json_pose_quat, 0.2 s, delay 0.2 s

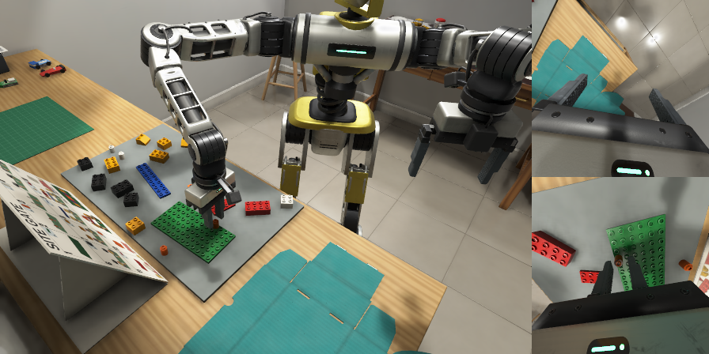R 466 -287 50, 0 0 -100, 88 -48 0, 27. L 500 157 286, 0 0 -100, 0 100 0, 110. Base. Camera 991 -116 661, -75 -7 -66, -13 99 3
{"right": {"position": [0.466, -0.287, 0.050], "rotation": [0.000, 0.860, 0.510, 0.000], "gripper": 0.027}, "left": {"position": [0.500, 0.157, 0.286], "rotation": [0.000, 0.000, -1.000, 0.000], "gripper": 0.110}, "base": [0.000, 0.000, 0.000]}

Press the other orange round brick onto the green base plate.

{"right": {"position": [0.527, -0.354, 0.073], "rotation": [0.000, 0.908, 0.419, 0.000], "gripper": 0.031}, "left": {"position": [0.499, 0.157, 0.286]}}
